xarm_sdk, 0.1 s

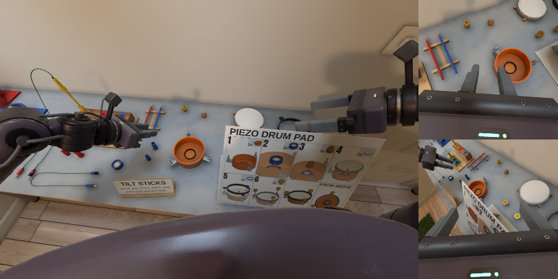R 336 -276 1137, 49 61 -62, 63 -74 -24, 110. L 462 142 986, 48 -50 -71, -72 -70 0, 32. Base. Camera 120 -9 1426, 53 -8 -84, -14 -99 0
right.set_servo_cartesian([335.6, -276.2, 1137.1, -159.3, -48.3, 24.5])
right.set_gripper_position(850)
left.set_servo_cartesian([462.4, 141.8, 985.8, 179.8, -44.4, -45.8])
left.set_gripper_position(249)
base.move(0.0, 0.0, 0.0)

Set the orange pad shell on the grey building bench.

right.set_servo_cartesian([336.4, -277.1, 1136.5, -159.2, -48.4, 24.5])
left.set_servo_cartesian([469.1, 106.7, 948.5, 179.9, -41.1, -43.9])
base.move(0.1, -0.1, 0.0)
